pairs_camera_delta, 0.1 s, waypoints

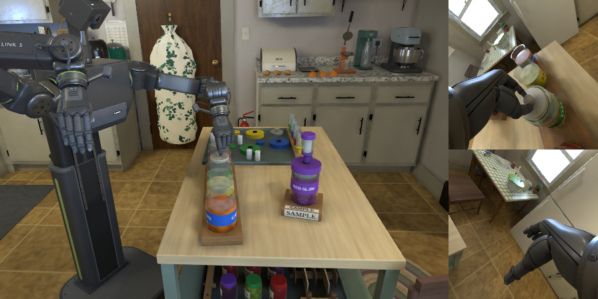R -306 -23 738, 3 92 40, 32 37 -87, 81, tips 13 -10 103, 18 89 104, 3 90 105, -11 90 102, -24 88 86. L -14 6 1095, 3 92 39, -20 -38 90, 8, tips 13 -25 104, 13 -53 105, 5 -38 53, -9 -36 47, -18 -35 43. Base. Camera 1447, -2 -92 -39

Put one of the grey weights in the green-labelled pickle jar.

R: position x=+0 y=+0 z=+1 rotation rx=+0.0 ry=-0.7 rz=-0.1 | L: position x=+1 y=+22 z=+9 rotation rx=+0.2 ry=-0.5 rz=-0.1 grip=-8 thumb thumb_x=+2 thumb_y=-17 thumb_z=-6 index index_x=+2 index_y=+17 index_z=-7 ring ring_x=+0 ring_y=+0 ring_z=+0 little little_x=+1 little_y=+1 little_z=+0 | base forward=+0 left=+0 turn_left=+0.0
